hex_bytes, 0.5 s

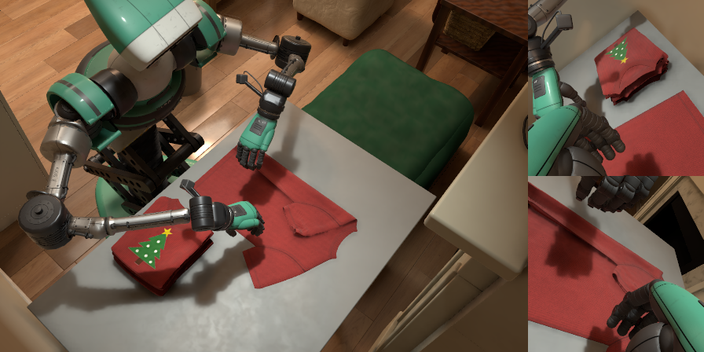R -3 1097 578, 4 100 -2, 81 -2 58, 27, tips 15 26 124, 21 68 125, 4 67 125, -12 68 122, -28 70 109. L 16 1035 764, 0 100 0, 53 0 85, 25, tips 15 -27 124, 21 -67 126, 4 -67 126, -13 -68 121, -28 -69 109. Base. Camera 1952, 4 83 56, 100 -5 0

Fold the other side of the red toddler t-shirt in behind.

5A278B8207E677569CB94800800800800800800800800800800800800800800800A295CB91A7FD7FC8D1BCE800800800800800800800800800800800800800800800800800800
